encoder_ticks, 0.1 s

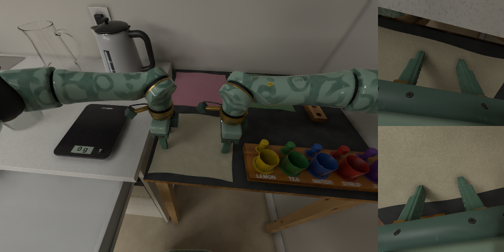R joints 97 31 -103 105 -123 93 -37, 457 -117 893, 1 -1 -100, 100 -9 1, 55. L joints 95 24 -100 97 -123 95 131, 473 77 893, 0 0 -100, 100 -9 0, 55. Torso joints 303. Base. Head 0 50. Camera 156 0 1334, 64 0 -77, 0 -100 0
3152,2402,878,3248,645,3102,1625,55,3128,2317,911,3157,643,3127,3534,55,303,0,0,2048,2049,2617

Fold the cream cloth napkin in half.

3150,2402,877,3250,640,3099,1630,55,3126,2317,910,3155,642,3124,3534,55,302,0,0,2048,2050,2618
